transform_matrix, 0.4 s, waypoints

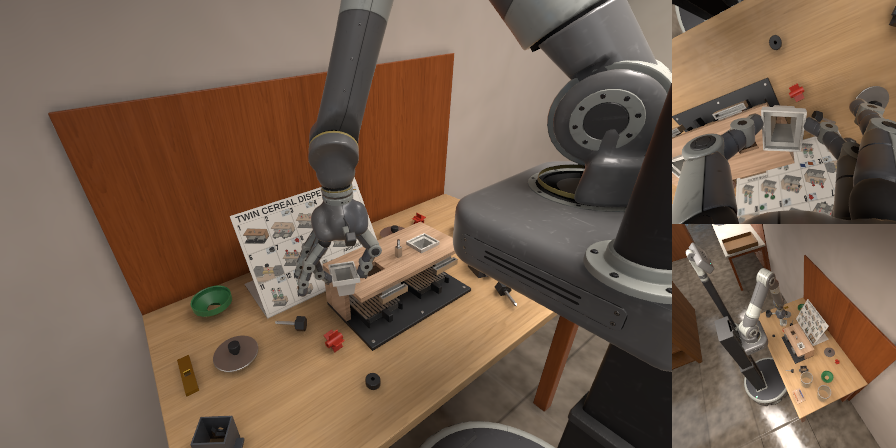R 385 212 226, 0 0 -100, 40 91 0, 53, tips 0 -40 175, 30 94 176, 0 36 178, -30 98 175. Base. Camera -135 524 678, 76 -44 -48, -54 -84 -8
matrix: -0.915 0.403 0.002 0.385 0.403 0.915 0.000 0.212 -0.002 0.001 -1.000 0.226; gripper: 0.053; thumb: 0.000 -0.040 0.175; index: 0.030 0.094 0.176; middle: 0.000 0.036 0.178; ring: -0.030 0.098 0.175
base: 0.000 0.000 0.000

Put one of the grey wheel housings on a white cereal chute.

matrix: -0.609 0.793 0.004 0.418 0.793 0.609 0.002 0.153 -0.001 0.004 -1.000 0.249; gripper: 0.038; thumb: 0.000 -0.027 0.173; middle: 0.000 0.016 0.172
